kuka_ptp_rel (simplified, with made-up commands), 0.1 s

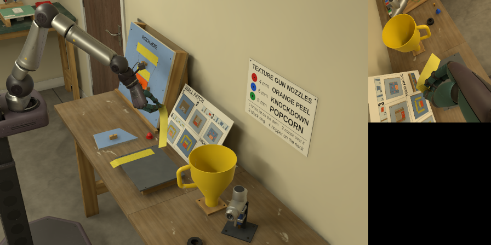R joints 28 28 -17 93 10 26 100, 536 -395 352, 81 -1 -59, -43 -69 -58, 0, tips 15 41 124, 23 52 125, 6 51 125, -10 43 56, -22 42 51. Torso joints 838. Base. Camera -215 -1934 1334, 42 74 -53, 87 -49 1

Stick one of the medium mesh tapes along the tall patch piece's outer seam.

PTP_REL {A1 -6.10, A2 -0.97, A3 -3.11, A4 1.24, A5 -6.57, A6 -0.32, A7 4.49}
